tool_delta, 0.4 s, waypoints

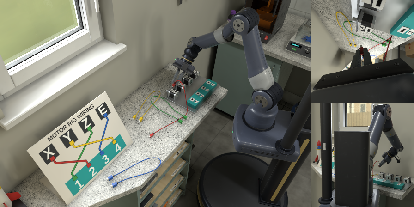R 110 1045 1211, -47 73 -49, 88 40 -24, 11. Base. Camera 1180, 0 71 71, 100 0 0

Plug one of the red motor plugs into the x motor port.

R537528477492503558489 B500500500
